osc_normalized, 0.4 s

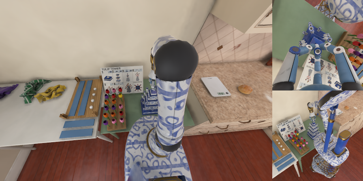R 396 -15 334, -27 -4 -96, -3 100 -4, 12, tips 0 -15 146, 13 6 145, -11 6 145. Base. Camera 11 146 866, 57 -4 -82, -7 -100 0

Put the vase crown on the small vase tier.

[-0.004, 0.002, 0.011, 0.000, 0.000, 0.000, 0.79, 0.000, -0.090, 0.038, 0.067, 0.065, 0.037, -0.065, 0.067, 0.038, 0.000, 0.000, 0.000]
